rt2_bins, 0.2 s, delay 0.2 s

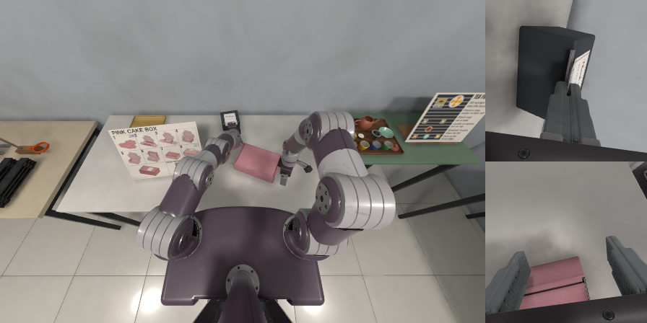R 360 -222 115, -11 -10 -99, -90 43 6, 86. L 735 75 84, 91 18 -37, 37 7 93, 2. Base. Head 0 60. Camera 11 -1 867, 50 0 -87, 0 -100 0

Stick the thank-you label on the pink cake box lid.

0 129 128 128 128 128 128 22 127 128 142 129 123 128 254 128 128 128 128 128
